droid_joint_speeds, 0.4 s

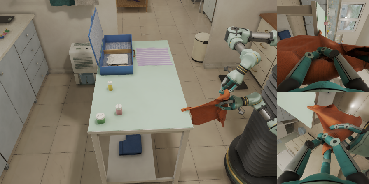R joints 89 23 -91 118 85 -98 -42, 527 -5 989, 52 19 -83, -85 22 -48, 8, tips 0 4 144, 6 -12 145, 15 10 140. L joints 21 8 -65 105 -31 -87 -53, 536 -8 885, 99 3 -10, 8 50 86, 14, tips 0 -10 142, -15 -8 139, -8 15 144. Torso joints 377. Base. Camera 1054 952 1855, -2 -75 -66, -100 4 -1

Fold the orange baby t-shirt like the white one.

[-0.02, 0.01, 0.01, -0.02, -0.04, 0.02, -0.02, 0.62, 0.000, 0.000, 0.000, 0.000, 0.000, -0.004, 0.002, -0.003, -0.003, 0.04, -0.01, 0.03, -0.03, 0.06, 0.01, -0.04, 0.64, 0.000, 0.000, 0.000, 0.000, 0.000, 0.000, 0.000, 0.000, 0.000, 0.000, 0.000, 0.000, 0.000]
